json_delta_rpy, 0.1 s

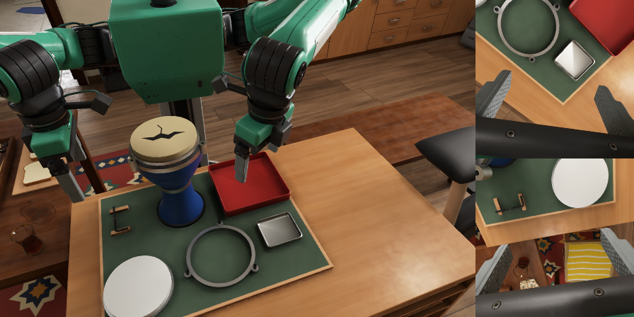R 630 -200 336, 0 0 -100, 100 8 0, 101. L 667 135 321, -12 -9 -99, -61 79 0, 96. Base. Camera 1113 7 753, -72 14 -68, 23 97 -4

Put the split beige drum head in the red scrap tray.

{"right": {"rotation": {"roll": 0.2, "pitch": 0.0, "yaw": 11.6}}, "left": {"position": {"x": -2.9, "y": -1.2, "z": 3.2}, "rotation": {"roll": 0.2, "pitch": -0.1, "yaw": -0.4}, "grip": 0.93}}
